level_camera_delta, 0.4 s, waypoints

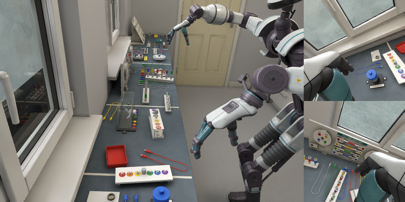R 219 455 1778, 3 99 -11, -97 6 25, 119, tips 21 -14 152, 30 130 154, 6 130 155. L 218 469 585, 0 100 0, 94 0 34, 119, tips 22 14 152, 30 -130 154, 6 -130 154. Base. Camera 777, 2 48 88, 100 -4 0

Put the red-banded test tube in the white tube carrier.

R462515390512482503500 L500500500 B500500500
